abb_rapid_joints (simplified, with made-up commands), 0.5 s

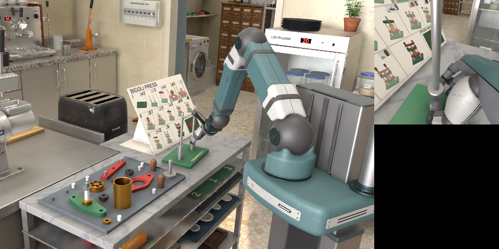R joints 99 46 110 -25 56, 1 -618 53, 43 -46 -78, -77 -64 -6, 11, tips 12 30 107, 18 65 108, 6 46 66. Torso joints 708. Base. Camera 809 714 670, -48 -81 -33, -87 49 6
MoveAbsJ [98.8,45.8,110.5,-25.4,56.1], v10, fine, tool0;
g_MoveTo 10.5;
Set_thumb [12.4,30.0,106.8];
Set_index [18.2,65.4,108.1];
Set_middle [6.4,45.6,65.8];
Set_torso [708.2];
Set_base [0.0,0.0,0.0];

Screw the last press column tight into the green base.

MoveAbsJ [99.2,48.9,114.1,-40.8,68.0], v150, fine, tool0;
g_MoveTo 0.0;
Set_thumb [21.4,56.7,88.7];
Set_index [24.0,37.1,88.6];
Set_middle [6.5,45.6,63.0];
